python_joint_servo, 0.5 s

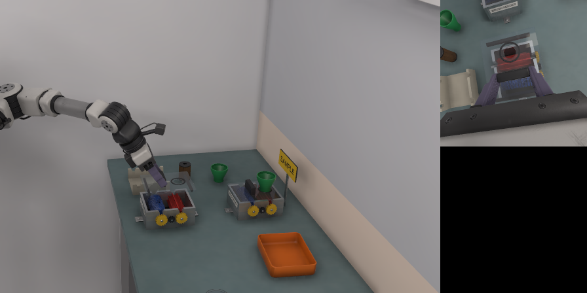R joints -80 101 80 117 100 71 -51, 759 158 133, 54 7 -84, 14 -99 0, 55. Torso joints 583. Base. Camera 690 -1230 856, 15 90 -41, 99 -14 6
arm.servo_j([-1.392, 1.770, 1.401, 2.045, 1.751, 1.236, -0.883])
arm.gripper.move(0.055)
torso.move(0.583)
base.move(0.000, 0.000, 0.000)

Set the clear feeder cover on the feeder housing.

arm.servo_j([-1.378, 1.734, 1.479, 2.065, 1.820, 1.214, -0.913])
arm.gripper.move(0.041)
